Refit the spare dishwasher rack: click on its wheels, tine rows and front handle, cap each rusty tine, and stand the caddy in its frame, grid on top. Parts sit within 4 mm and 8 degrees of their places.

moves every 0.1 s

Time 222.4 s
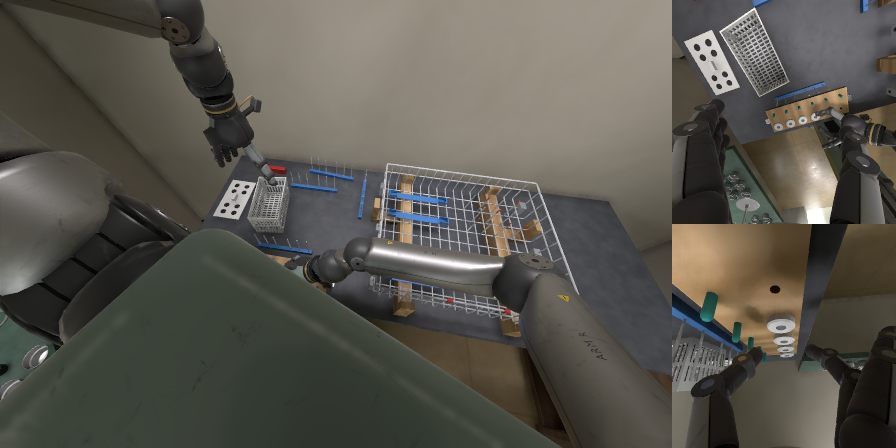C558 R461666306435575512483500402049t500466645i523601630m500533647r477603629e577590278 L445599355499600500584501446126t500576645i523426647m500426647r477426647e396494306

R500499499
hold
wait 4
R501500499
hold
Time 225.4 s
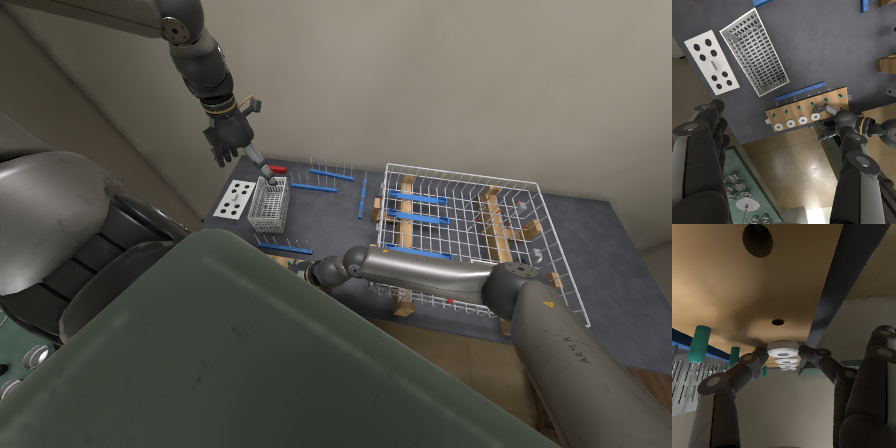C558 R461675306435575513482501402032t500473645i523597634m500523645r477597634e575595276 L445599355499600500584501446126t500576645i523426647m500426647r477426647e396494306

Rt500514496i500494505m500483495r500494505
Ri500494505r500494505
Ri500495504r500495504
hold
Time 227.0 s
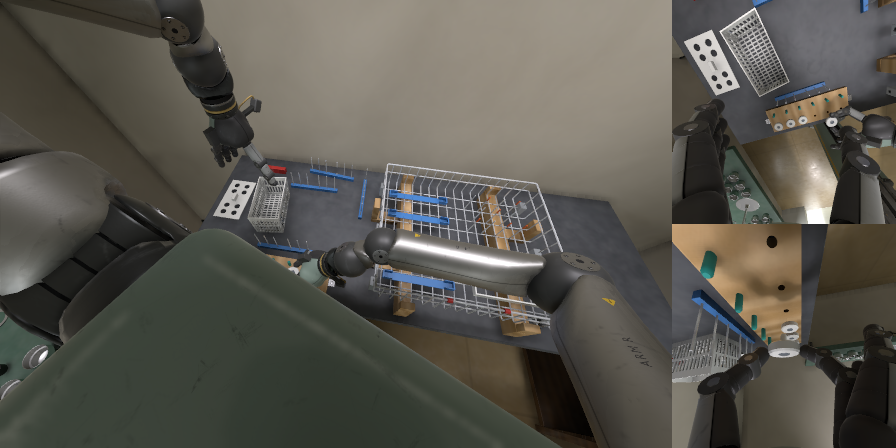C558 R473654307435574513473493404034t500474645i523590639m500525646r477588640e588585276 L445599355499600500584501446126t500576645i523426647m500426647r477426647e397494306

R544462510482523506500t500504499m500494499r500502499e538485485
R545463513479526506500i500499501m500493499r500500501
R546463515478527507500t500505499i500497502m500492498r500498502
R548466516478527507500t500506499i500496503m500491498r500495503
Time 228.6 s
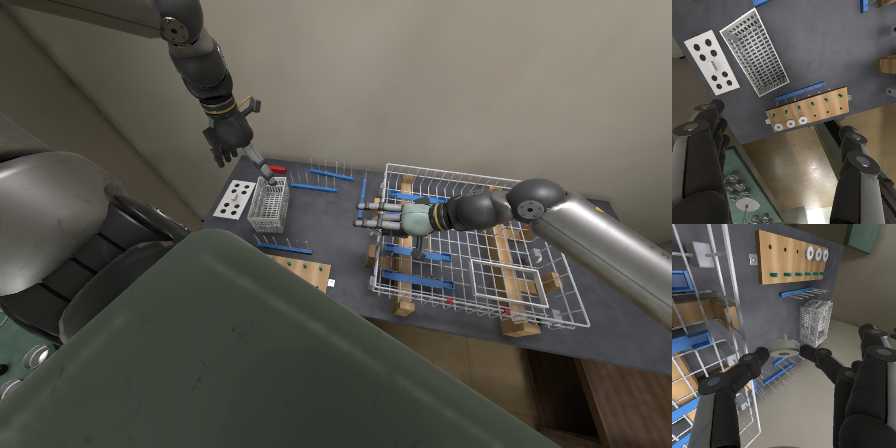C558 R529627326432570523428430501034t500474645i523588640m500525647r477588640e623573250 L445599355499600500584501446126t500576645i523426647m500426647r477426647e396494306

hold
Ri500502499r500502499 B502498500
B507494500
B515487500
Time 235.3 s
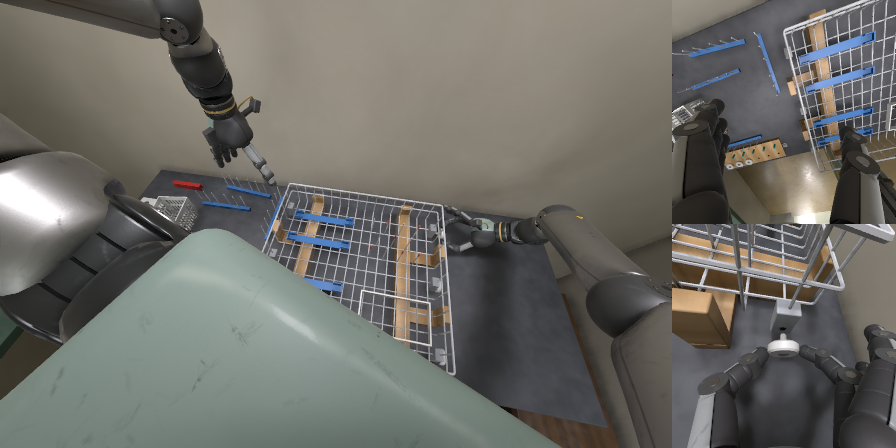C558 R594668346430563532515469594034t500473645i523591637m500525646r477591638e605582265 L445599354499600500584501446126t500576645i523426647m500426647r477426647e396494306

R497498497
hold
hold
hold
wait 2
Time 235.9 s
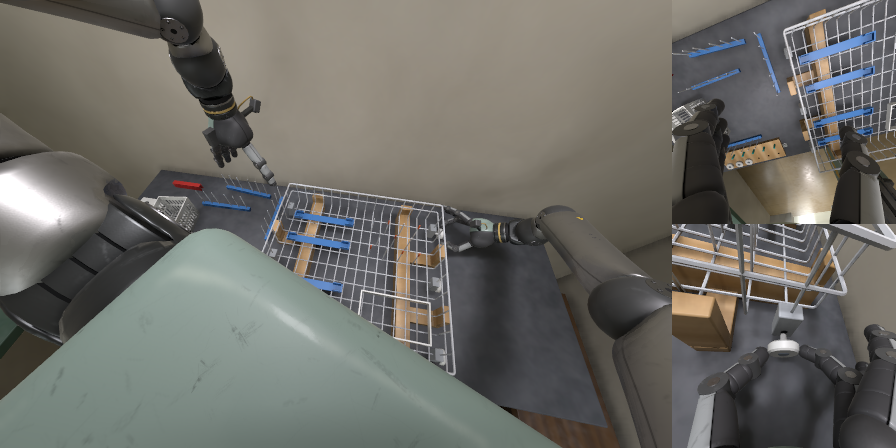C558 R594668346429563532515469594034t500473645i523591637m500525646r477591638e606582265 L445599354499600500584501446126t500576645i523426647m500426647r477426647e396494306

R499499499500501499500
R497499499
R495499499
R494498499
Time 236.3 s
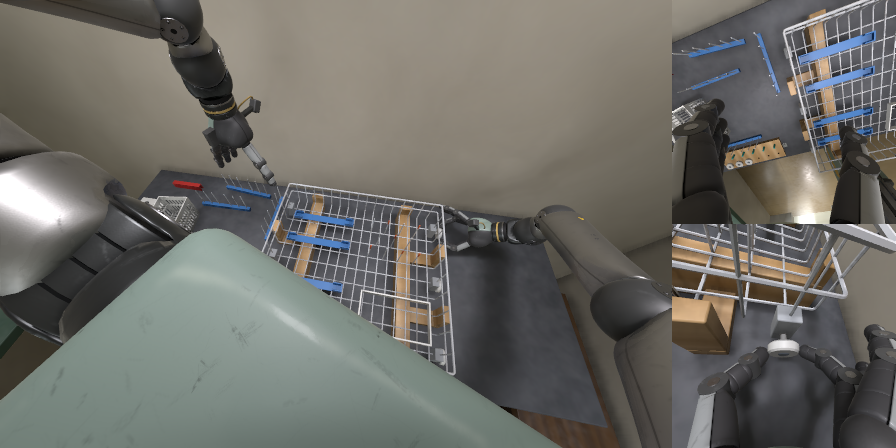C558 R592668346430563533515469594034t500473645i523591637m500525646r477591638e606582264 L445599354499600500584501446126t500576645i523426647m500426647r477426647e396494306

R495498498
R496498498
R496499498
R496499499
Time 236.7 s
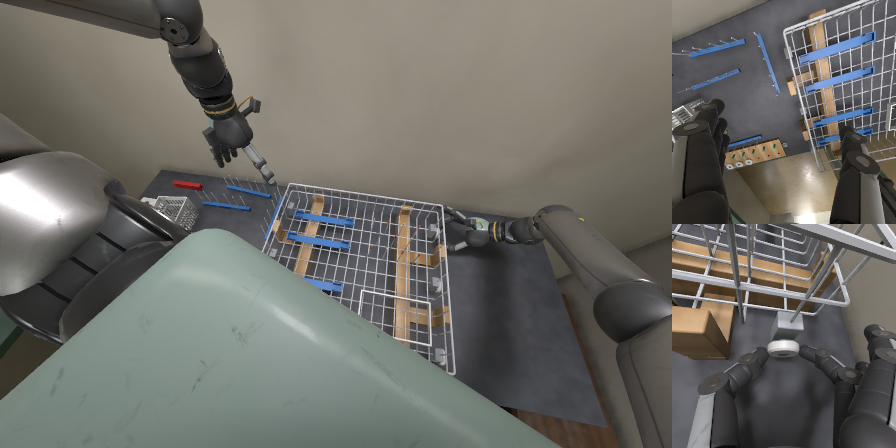C558 R590668347430564533515469594034t500473645i523591637m500525646r477591638e607583263 L445599355499600500584501446126t500576645i523426647m500426647r477426647e396494306

R496499499
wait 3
Rt500502500m500498500
Rt500499500m500499500
Rm500501500
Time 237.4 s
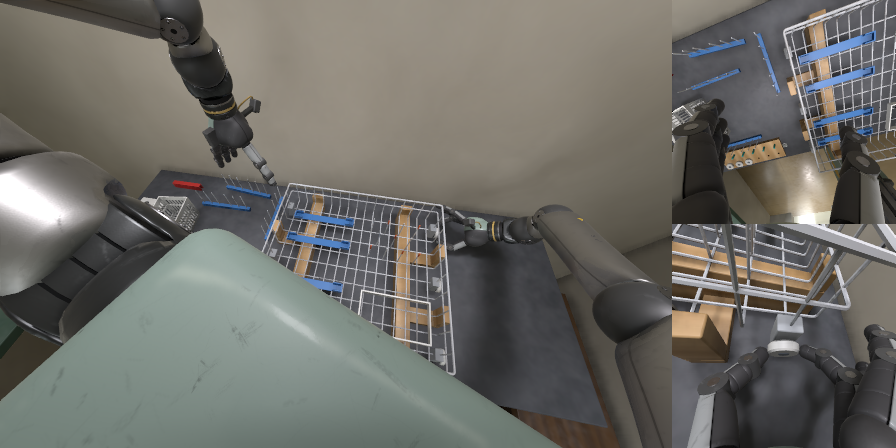C558 R590668347430563533515469594034t500473645i523591637m500525646r477591638e607583263 L445599355499600500584501446126t500576645i523426647m500426647r477426647e396494306

Rt500499500
Rt500499500m500501500
Rt500498500m500502500
Rt500494500i500501500m500505500r500501500
Rt500495500i500506496m500505500r500506496
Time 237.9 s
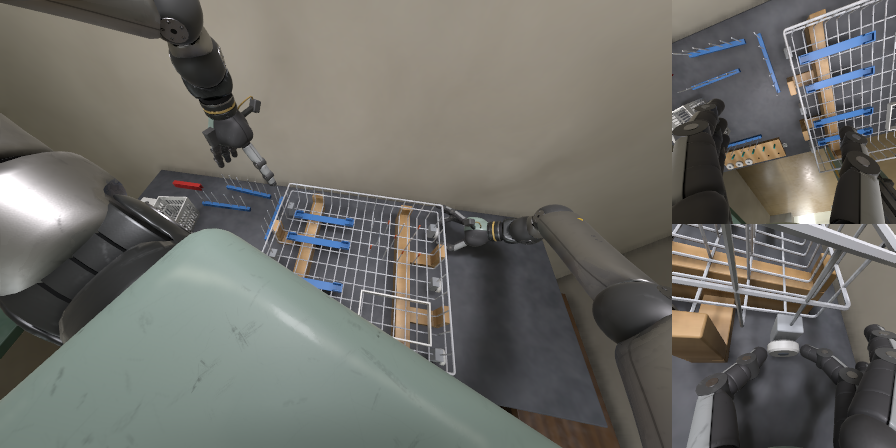C558 R590668347430564533515469594039t500470645i523591637m500527646r477591638e607583263 L445599355499600500584501446126t500576645i523426647m500426647r477426647e396494306

Ri500509494m500504500r500508494
Rr500508493
Ri500506496m500502500r500507495
Ri500504497m500501500
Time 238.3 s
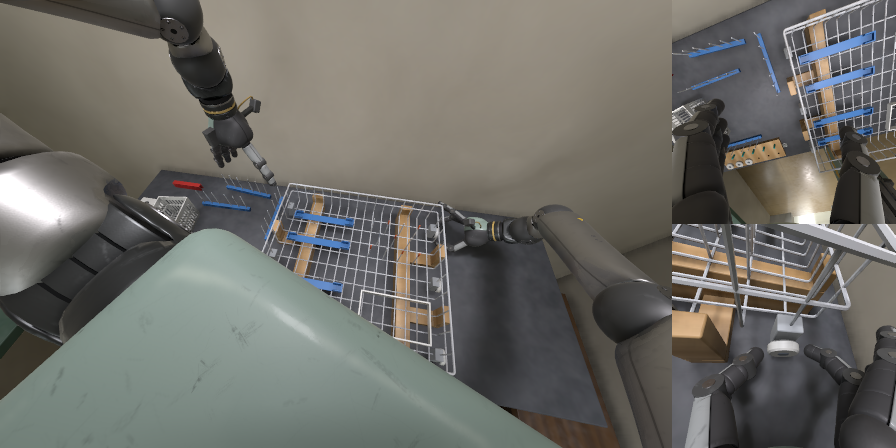C558 R590668347430564533515469594046t500467645i523600631m500531646r477599632e607583263 L445599354499600500584501446126t500576645i523426647m500426647r477426647e396494306

R502499497r500503498
R506499496i500501499
R510500496t500503500m500497500
R512500497t500504499m500495499r500499501
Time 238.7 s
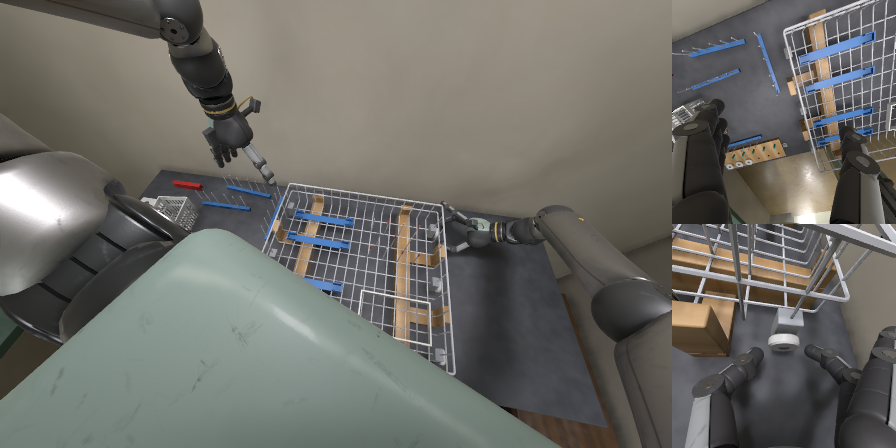C558 R592669346430563533515469594047t500467645i523602630m500531646r477603629e606583264 L445599355499600500584501446126t500576645i523426647m500426647r477426647e396494306

R510499498t500501500m500499500r500499500
Rt500501500m500499500
Ri500503498r500501499
Rr500504496
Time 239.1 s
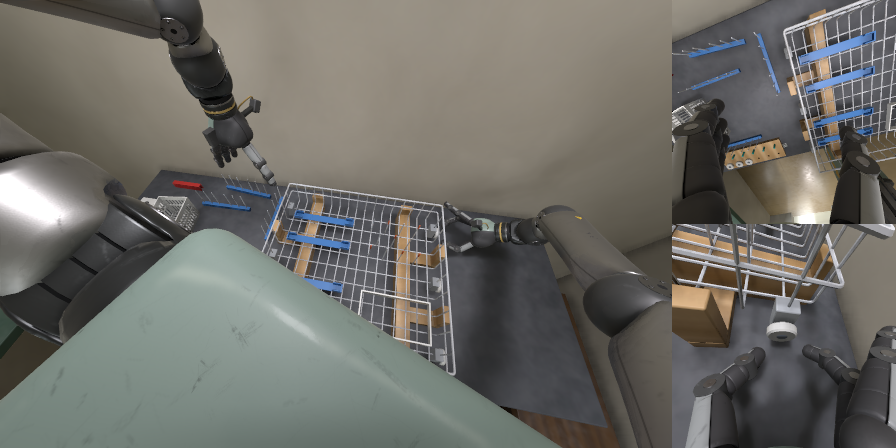C558 R595669346430563533515469594042t500469645i523601631m500529646r477599632e605582266 L445599354499600500584501446126t500576645i523426647m500426647r477426647e396494306

Rt500503500i500502498m500497500r500504497
Rt500506500i500501499m500494500
Rt500510500m500491500
Rt500512500m500489500
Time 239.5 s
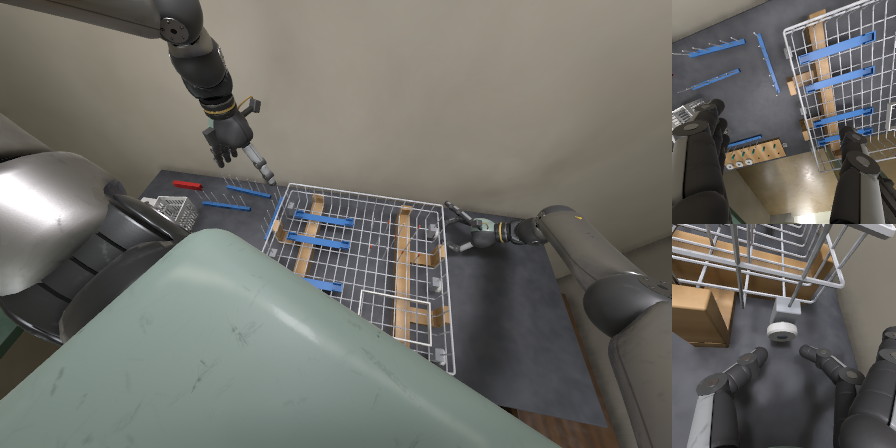C558 R595669346430563533515469594033t500473645i523603629m500524646r477602630e605582266 L445599354499600500584501446126t500576645i523426647m500426647r477426647e396494306

Rt500512500m500489500
Rt500502499i500499501m500497499r500499500
Rt500506498i500494505m500492497r500496503
Rt500502500i500500501m500499500r500501499
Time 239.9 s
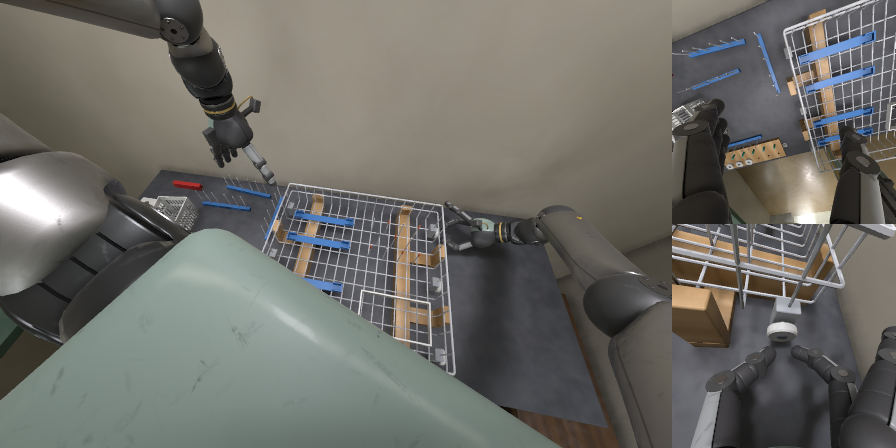C558 R595669346430563533515469594016t500482644i523602630m500516645r477601630e605582266 L445599354499600500584501446126t500576645i523426647m500426647r477426647e396494306

Rt500500501m500501501r500502499
Rt500502500i500501500m500498500r500500501
Rt500500501i500502498m500501501r500501500
Ri500501499
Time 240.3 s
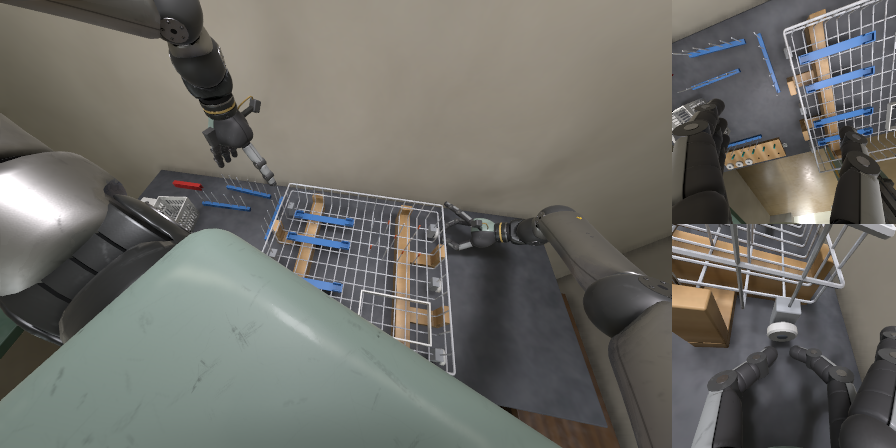C558 R595669346430563533515469594012t500484644i523601630m500514645r477602630e605582266 L445599354499600500584501446126t500576645i523426647m500426647r477426647e396494306

Rt500503499i500499501m500497499r500499500
Rt500501500i500501499m500500501r500501499
Rt500502500m500499500
Rt500504499i500498502m500495499r500498502
R498499498t500499500i500501500m500499500r500501500
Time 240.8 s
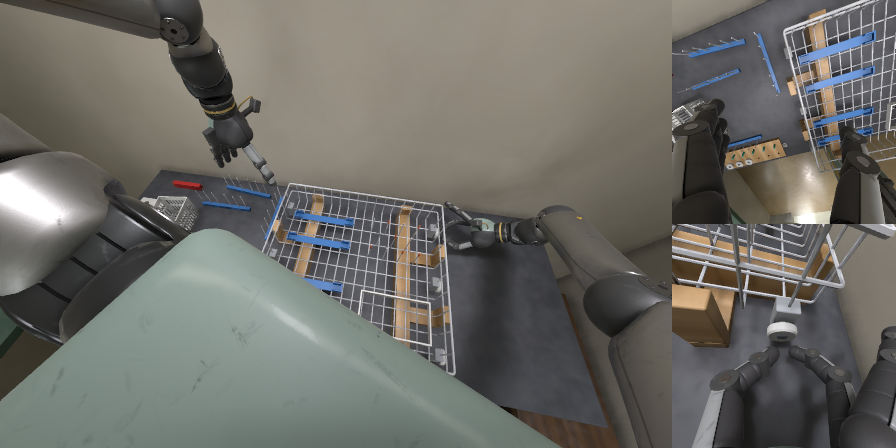C558 R595669346430564533515469594008t500486644i523602630m500512646r477602630e605582266 L445599354499600500584501446126t500576645i523426647m500426647r477426647e396494306

R496499498t500503499i500499501m500495498r500498501
R495498498t500499501i500501499m500502501r500501499
R494498499r500501499
R493498499i500503497r500503498
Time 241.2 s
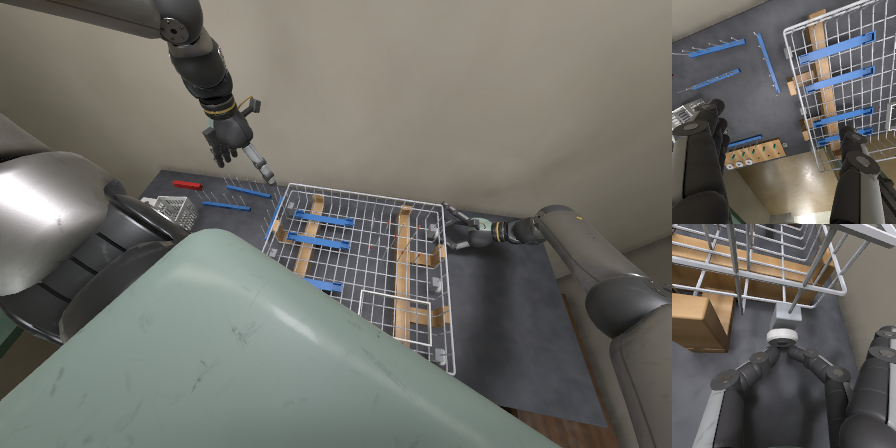C558 R593669347430564533515469594008t500486645i523600631m500512646r477600632e605582265 L445599354499600500584501446126t500576645i523426647m500426647r477426647e396494306

R493499499r500504496
R491499499r500502498
R489498500i500504497
R487498500
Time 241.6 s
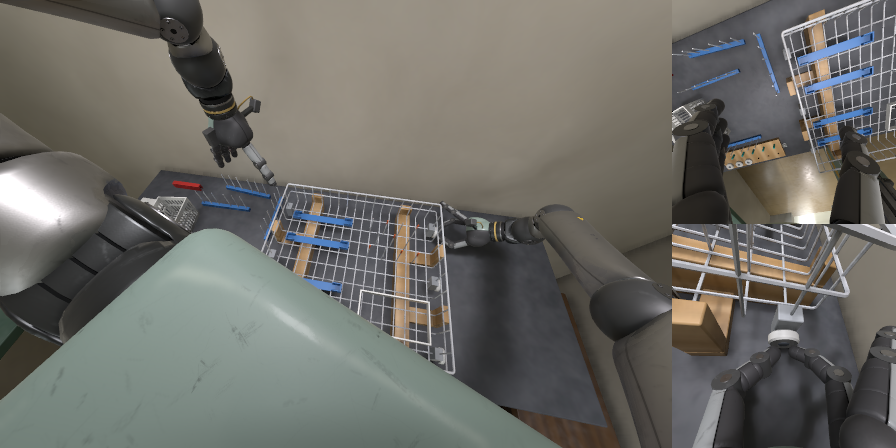C558 R591669347431564533515468594008t500487644i523601630m500513646r477603629e606583264 L444599354499600500584501446126t500576645i523426647m500426647r477426647e395494306

R485498500t500498500i500503497
R484498500t500497501i500501499
R481498500t500496501
R480498500
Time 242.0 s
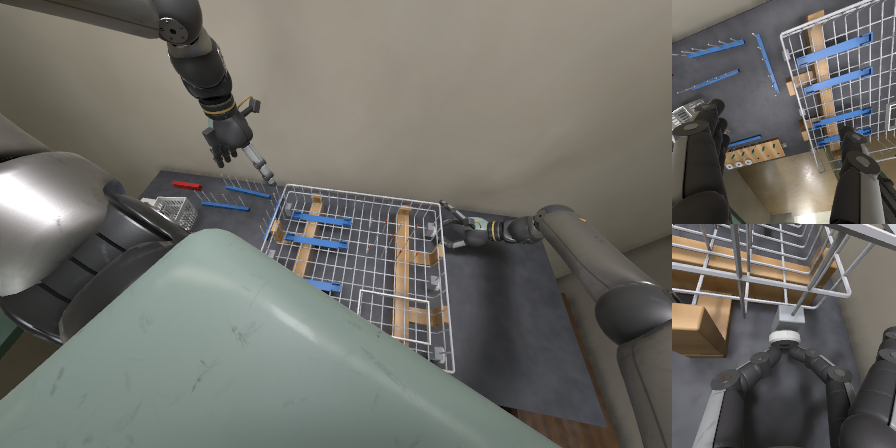C558 R590669347432565534516468594008t500488644i523603628m500513646r477603629e607583262 L444599354499600500584501446126t500576645i523426647m500426647r477426647e394494306

Rt500495502
hold
Rt500498501i500499501m500497499r500499501
Rt500502500i500495504m500493498r500495504
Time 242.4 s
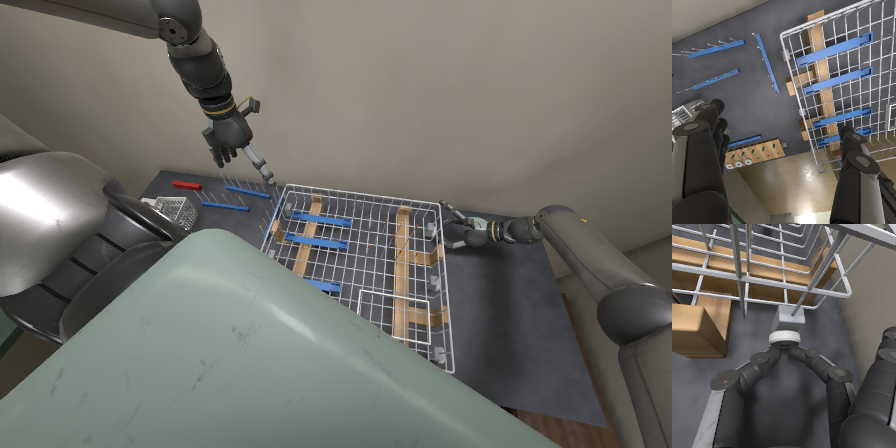C558 R590669347432565534516468594008t500488643i523603629m500513646r477602629e607583262 L444599354499600500584501446126t500576645i523426647m500426647r477426647e394494306

R479498501t500503499i500494505m500491497r500494505
R477498502t500503499i500494505r500494505
R476496503i500494505r500494505
R476496503i500494505r500494505
